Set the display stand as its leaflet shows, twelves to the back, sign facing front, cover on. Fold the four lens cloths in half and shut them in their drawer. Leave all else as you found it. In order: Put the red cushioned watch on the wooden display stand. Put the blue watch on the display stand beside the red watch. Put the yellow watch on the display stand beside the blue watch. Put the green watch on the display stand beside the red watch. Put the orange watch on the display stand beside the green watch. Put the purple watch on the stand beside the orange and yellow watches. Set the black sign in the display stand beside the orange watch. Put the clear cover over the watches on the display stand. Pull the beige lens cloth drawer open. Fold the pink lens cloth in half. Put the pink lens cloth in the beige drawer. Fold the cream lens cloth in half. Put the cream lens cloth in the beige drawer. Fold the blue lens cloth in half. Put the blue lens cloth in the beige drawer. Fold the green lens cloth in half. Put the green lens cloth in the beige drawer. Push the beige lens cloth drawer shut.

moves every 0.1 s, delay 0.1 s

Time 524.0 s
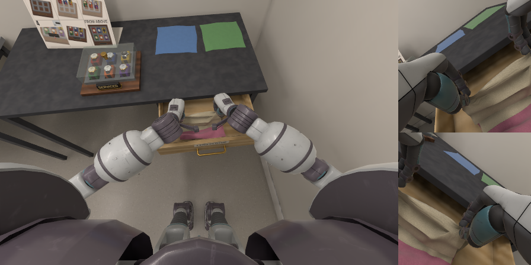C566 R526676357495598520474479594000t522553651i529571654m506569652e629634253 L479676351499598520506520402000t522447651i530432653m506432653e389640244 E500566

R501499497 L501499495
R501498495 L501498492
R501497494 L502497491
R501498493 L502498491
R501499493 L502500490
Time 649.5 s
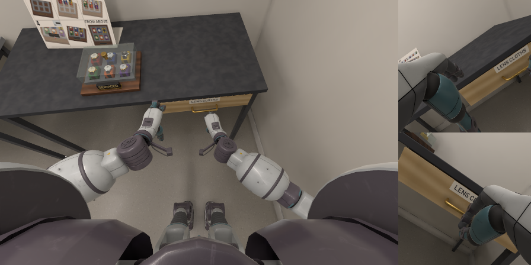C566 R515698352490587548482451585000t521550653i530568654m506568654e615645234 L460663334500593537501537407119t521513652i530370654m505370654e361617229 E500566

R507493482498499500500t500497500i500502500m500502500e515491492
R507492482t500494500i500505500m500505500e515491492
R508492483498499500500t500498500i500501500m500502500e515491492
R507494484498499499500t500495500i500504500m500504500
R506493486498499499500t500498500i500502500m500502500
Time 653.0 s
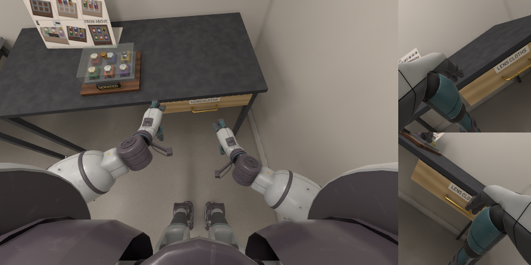C566 R528685324489592538476461589119t521486652i530629654m505630655e639628222 L460663334500593537501537407119t521513652i530370654m505370654e361616228 E500566

hold
hold
hold
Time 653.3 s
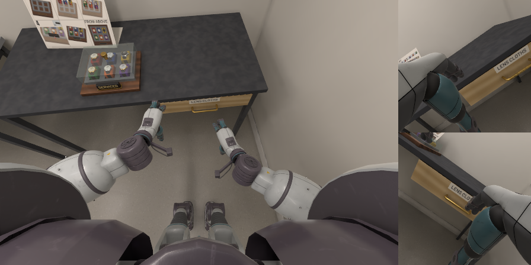C566 R528685324489592538476461589119t521486652i530629654m505630655e639628222 L460663334500593537501537407119t521513652i530370654m505370654e361616228 E500566

hold
hold
hold
hold
hold
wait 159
done
